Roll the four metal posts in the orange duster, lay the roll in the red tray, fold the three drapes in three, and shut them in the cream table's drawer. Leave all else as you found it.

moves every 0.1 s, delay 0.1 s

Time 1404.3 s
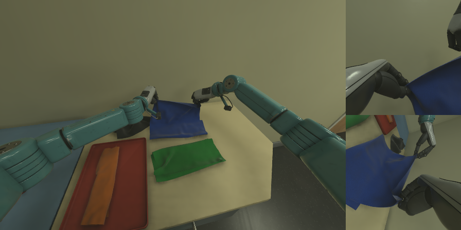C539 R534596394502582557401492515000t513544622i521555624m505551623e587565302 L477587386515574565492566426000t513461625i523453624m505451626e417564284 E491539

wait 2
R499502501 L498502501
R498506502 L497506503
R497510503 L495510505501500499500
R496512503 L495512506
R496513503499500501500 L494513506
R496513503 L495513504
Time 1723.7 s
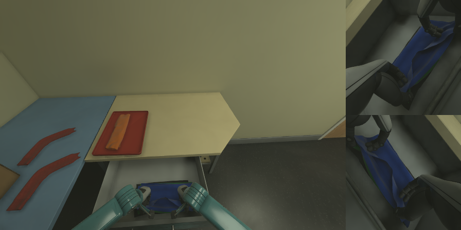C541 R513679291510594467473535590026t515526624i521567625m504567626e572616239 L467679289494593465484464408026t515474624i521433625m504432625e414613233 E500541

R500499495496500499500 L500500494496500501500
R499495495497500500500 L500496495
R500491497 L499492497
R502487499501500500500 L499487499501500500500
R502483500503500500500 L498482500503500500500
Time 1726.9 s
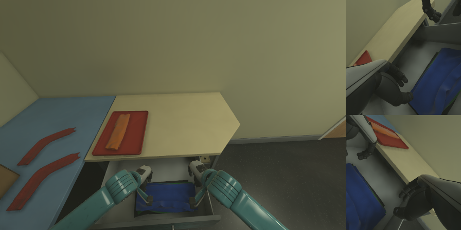C541 R524641307499600504472496596026t515526624i521567625m504567626e589612238 L472654304497599487479487403026t515474624i521433625m504432625e413612240 E500541

R514493500e514494495 L518518498494502501500
R513493499502501500500e513495495 L518518498494502502500
R513494499502501500500e513494495 L517517499493503502500
R514494500502500501500 L516518498493503501500
R513494500502500501500 L515517499494502501500
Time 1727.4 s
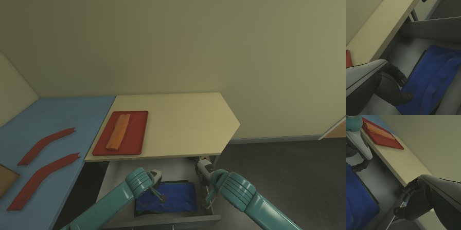C541 R531638307498600508473491596026t515526624i521567625m504567626e597608236 L481664303493597475475474407026t515474624i521433625m504432625e423614245 E500541

R512494499502501500500 L513516498495502502500
R511495499502501500500 L509514499496502501500
R511496500502501501500 L506513499497502501500
R511496500502502501500 L505513499497502501500
R511496500502502500500 L505512499497502501500
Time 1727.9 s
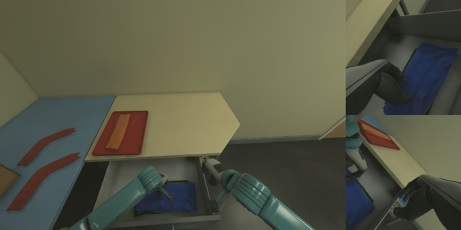C541 R538635307496599512475487596026t515526624i521567625m504567626e602605233 L486672301490594467472466410026t515474624i521433625m504432625e429614248 E500541

R510496500503502500500 L505512499
R510497500 L505513498498501501500
R510497499502501500500 L505513498497501501500
R509497500502501501500 L504511498497501501500
R506498500501501501500 L502507497498501500500
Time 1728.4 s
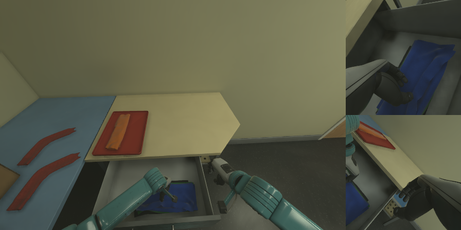C541 R543633307496599517478483596026t515526624i521567625m504567626e606602229 L489679300487592462471460413026t515474624i521433625m504432625e434614250 E500541

R503499500 L502504495
L501502494
R501500500 L501500493
L500500493
L500500493
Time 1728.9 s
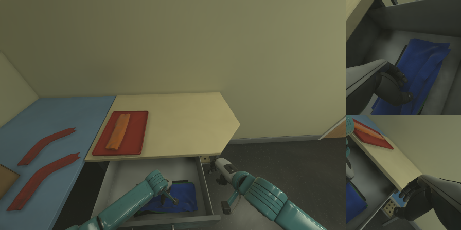C541 R544632307496598517478483596026t515526624i521567625m504567626e607602229 L490680298487592462470460414026t515474624i521433625m504432625e433615248 E500541

L500500493
L501500493
L500500493
L500500493
L500500494
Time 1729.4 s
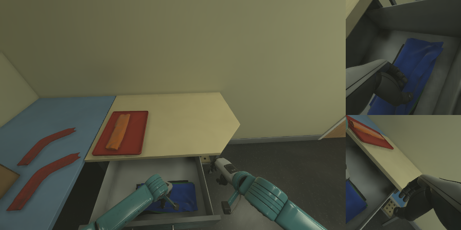C541 R544632307496598517478483596026t515526624i521567625m504567626e607602229 L490680294487592462470460414026t515474624i521433625m504432625e432615245 E500541

L500500494e497500499
L500501493e497500499
L501500493
L501500493
L501500493
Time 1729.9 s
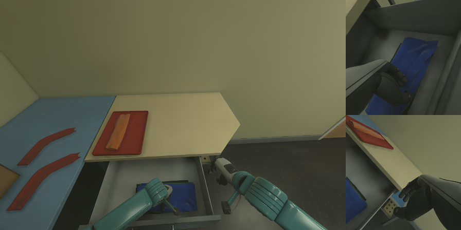C541 R544632307496598517478483596026t515526624i521567625m504567626e607602229 L490680290487592462470460413026t515474624i521433625m504432625e431615244 E500541

L500500493
L500500494
L500500495
L500500497
L500500498
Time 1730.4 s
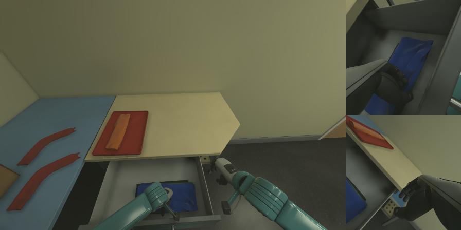C541 R544632307496598517478483596026t515526624i521567625m504567626e607602229 L490680287487592462470460414026t515474624i521433625m504432625e431616242 E500541

hold
hold
hold
L500500502
L500499505
L499497508
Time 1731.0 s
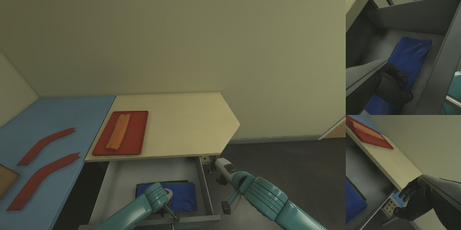C541 R544632307496598517478483596026t515526624i521567625m504567626e607602229 L490680287487592462470460414026t515474624i521433625m504432625e431616242 E500541

L499496509500501501500
L499496510
L500496510
L500498510
L500500511
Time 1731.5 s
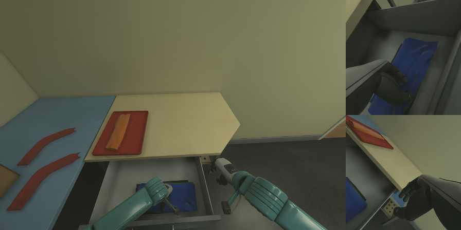C541 R544632307496598517478483596026t515526624i521567625m504567626e607602229 L490678292486591462470459414026t515474624i521433625m504432625e432615246 E500541

L499501511
L499501511
L500502510
L500502509
L500504506
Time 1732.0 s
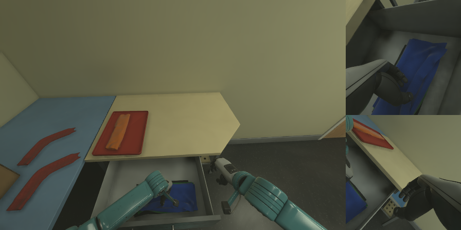C541 R544632307496598517478483596026t515526624i521567625m504567626e607602229 L490679298486591462470459414026t515474624i521433625m504432625e433614249 E500541

L500504503
L500504501
L500503501
hold
hold
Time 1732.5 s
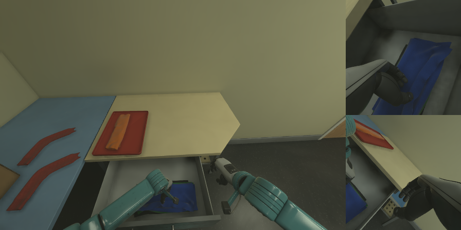C541 R544632307496598517478483596026t515526624i521567625m504567626e607602229 L490681299486591462469459414026t515474624i521433625m504432625e434614250 E500541

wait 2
L500501499
hold
L500502500
hold
L500501500
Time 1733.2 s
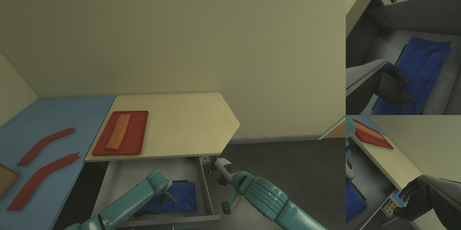C541 R544632307496598517478483596026t515526624i521567625m504567626e607602229 L490681299486591462470459414026t515474624i521433625m504432625e434614250 E500541

L500501500
hold
L500501500
L500502500
hold
L500501500
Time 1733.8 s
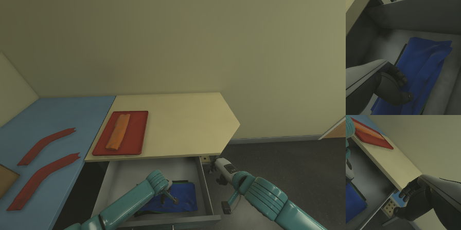C541 R544632307496598517478483596026t515526624i521567625m504567626e607602229 L489682299486591462470459414026t515474624i521433625m504432625e434614250 E500541

L500501500
L500502500
hold
L500501500499500500500
L500501499
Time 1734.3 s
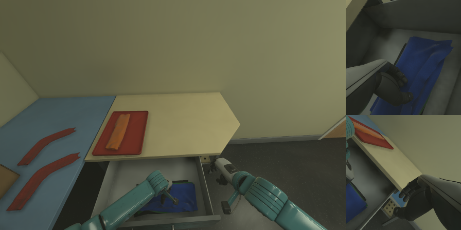C541 R544632307496598517478483596026t515526624i521567625m504567626e607602229 L490683299486591462469459414026t515474624i521433625m504432625e435614250 E500541

L500502500
hold
L500501500
L500501500
hold
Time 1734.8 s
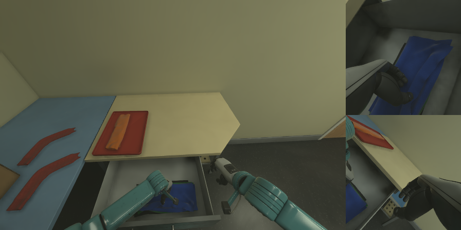C541 R544632307496598517478483596026t515526624i521567625m504567626e607602229 L490684299486591461470459414026t515474624i521433625m504432625e435614250 E500541

L500501500
L500502500
L499502500500499500500
hold
L500501500
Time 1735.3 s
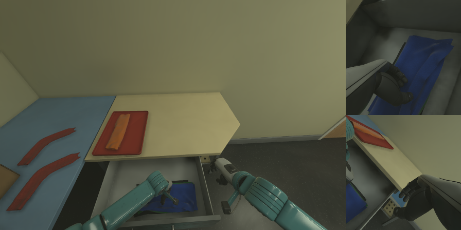C541 R544632307496598517478483596026t515526624i521567625m504567626e607602229 L489684299486591461470459414026t515474624i521433625m504432625e435614250 E500541

L500502500
hold
hold
L500500499
L500500498500501499500
L500500496
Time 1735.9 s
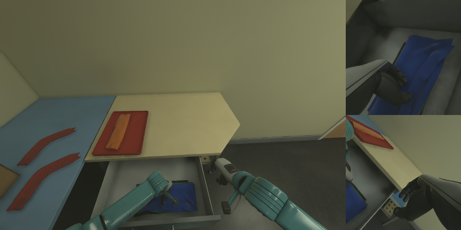C541 R544632307496598517478483596026t515526624i521567625m504567626e607602229 L490684299487591461470459414026t515474624i521433625m504433625e435614250 E500541

L500500495500500500500
L500500495i500500501
L500500495
L500500495
L500500495
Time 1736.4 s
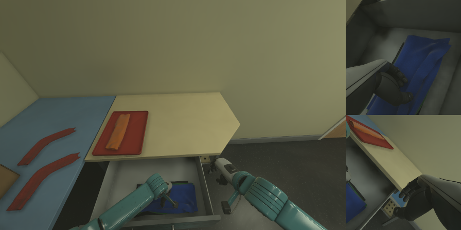C541 R544632307496598517478483596026t515526624i521567625m504567626e607602229 L489684296487591461470459414026t515474624i521433626m504432625e434615248 E500541

L501500494
L501500494499500500500
L500501495
L500501495i500499499
L500500495
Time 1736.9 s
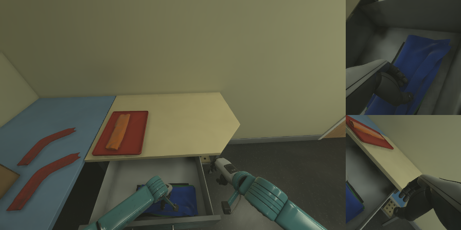C541 R544632307496598517478483596026t515526624i521567625m504567626e607602229 L490684293487591461469459414026t515474624i521433625m504432625e433615246 E500541

L500500495
L500500496
L500500496
L500500497499500501500
Li500501500
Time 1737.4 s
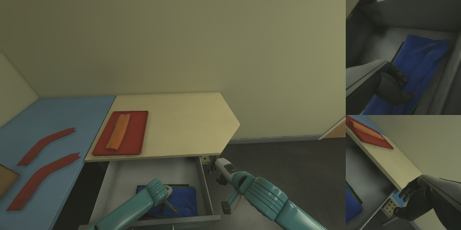C541 R544632307496598517478483596026t515526624i521567625m504567626e607602229 L490684291486591460470458414027t515474624i521432625m504432625e433615245 E500541

hold
hold
hold
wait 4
L500499501
L500498500
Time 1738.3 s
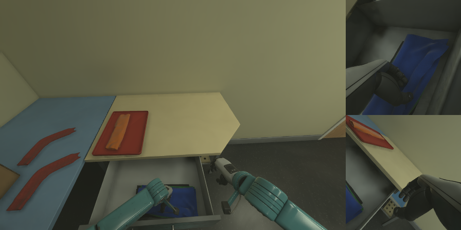C541 R544632307496598517478483596026t515526624i521567625m504567626e607602229 L490684291486591460470458415026t515474624i521433625m504432625e433615245 E500541

L500497500
L499498498
L500499497
L500500495
L500500495499500500500
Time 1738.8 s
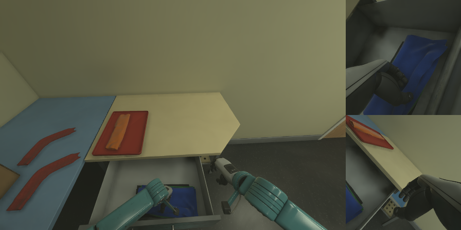C541 R544632307496598517478483596026t515526624i521567625m504567626e607602229 L490683290486591460470458415026t515474624i521433625m504432625e433616244 E500541

L500500495
L500500496499500500500
L500500496
L500500496499500500500
L501500495
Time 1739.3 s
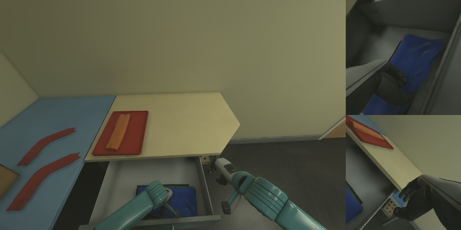C541 R544632307496598517478483596026t515526624i521567625m504567626e607602229 L490683288486590458470456415026t515474624i521433625m504432625e432616243 E500541

L501500495
L500500495499500501500
L500500496
L501500497
hold
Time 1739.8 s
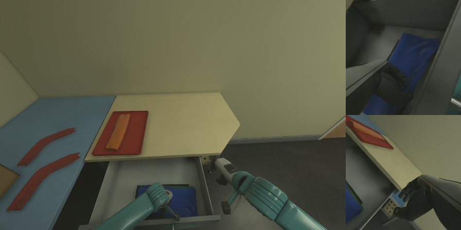C541 R544632307496598517478483596026t515526624i521567625m504567626e607602229 L490683286485589457470455416026t515474624i521433625m504432625e433616242 E500541

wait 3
L500499500
L499497500
L499494500
L499491500
L500490500501500500500
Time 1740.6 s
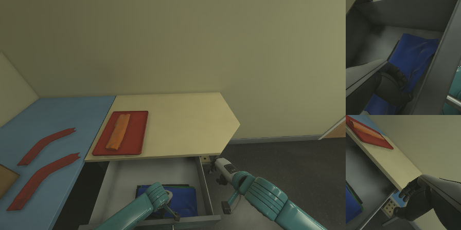C541 R544632307496598517478483596026t515526624i521567625m504567626e607602229 L490681285485589457470455416026t515474624i521433625m504432625e432616242 E500541

L500490500e495499502
L499489500501500499500
L498487501501500499500
L497485502503500499500
L496483503504500499500
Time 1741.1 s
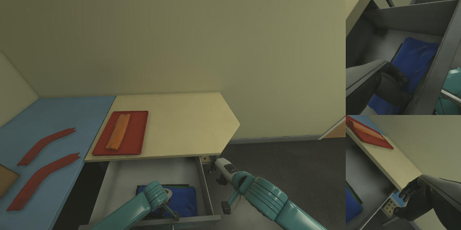C541 R544632307496598517478483596026t515526624i521567625m504567626e607602229 L489674286487591461470458414026t515474624i521433625m504432625e429616242 E500541

L494482503505500498500
L494482503505500498500
L494481503505500498500
L493481504505500499500
L492481505506499498500
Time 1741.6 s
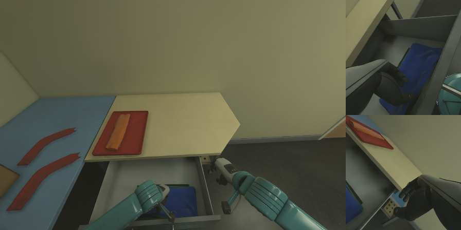C541 R544632307496598517478483596026t515526624i521567625m504567626e607602229 L486664288490595470469468411026t515474624i521433625m504432625e423615240 E500541

L490482505507499497500
L489483505509499497500
L487483506509498497500
L487483506509498497500
L487483507509498497500
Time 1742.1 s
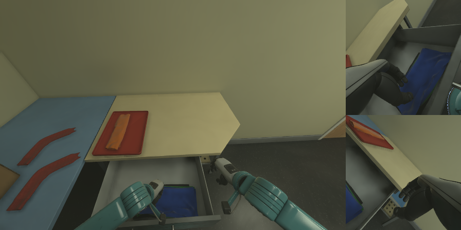C541 R544632307496598517478483596026t515526624i521567625m504567626e607602229 L481656291495598483470482406026t515474624i521433625m504432625e415613235 E500541

L487483506509498497500
L487483506510498497500
L487483506510498498500
L488484506509498498500e483492494
L488483506509498497500e483492494
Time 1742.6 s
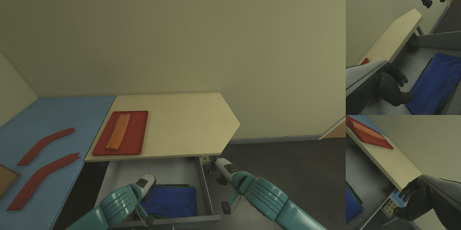C541 R544632307496598517478483596026t515526624i521567625m504567626e607602229 L473646296501600502473502404026t515474624i521433625m504432625e406609231 E500541

L488484506509498497500
L490488504507499498500
L494492503505499499500
L497496502
L499499501501500500500
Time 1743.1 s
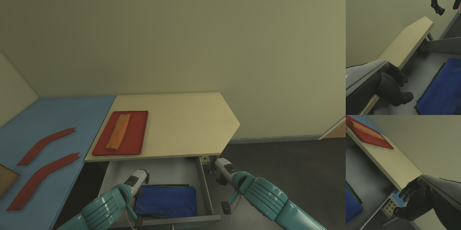C541 R544632307496598517478483596026t515526624i521567625m504567626e607602229 L469640298504599513475513404026t515474624i521433625m504432625e401607228 E500541

hold
hold
hold
hold
B496499500
B486495500
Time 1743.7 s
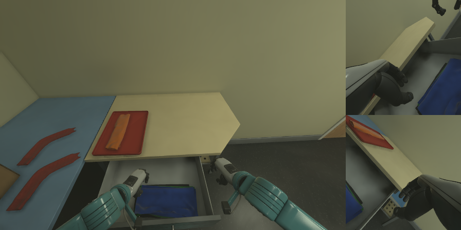C541 R544632307496599517478483596026t515526624i521567625m504567626e607602229 L469640298504599513475514404026t515474624i521433625m504432625e401606227 E500541

B471491500
B458487500
B450484501
B448483501
R500500500 B452484500
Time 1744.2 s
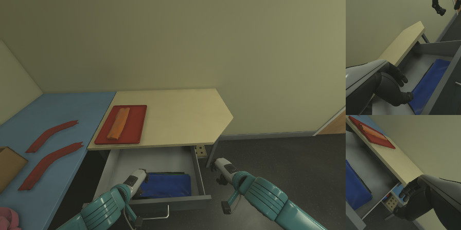C541 R544632307496598517478483596026t515526624i521567625m504567626e607602229 L469640298504599513475514404026t515474624i521433625m504432625e401607228 E500541

B460487500
B472491500
B488496500
hold
hold
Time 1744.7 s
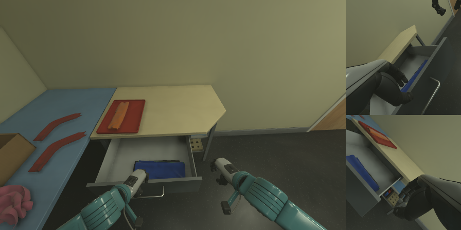C541 R544632307496598517478482596026t515526624i521567625m504567626e607602229 L469640298504599514475514404026t515474624i521433625m504432625e401607228 E500541

hold
hold
hold
hold
L499501499502500500500t500505500i500495500m500495500
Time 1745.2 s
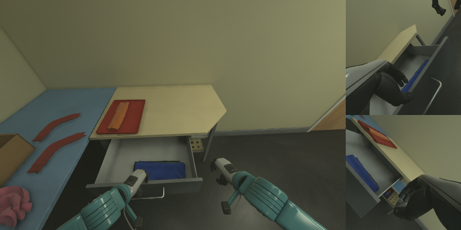C541 R544632307496598517478483596026t515526624i521567625m504567626e607602229 L469640298504599513475514404026t515474624i521433625m504432625e401607228 E500541

L498501498504501499500
L497502497506502498500
L496503496509502497500
L495504495511502497500
L494505494512502496500
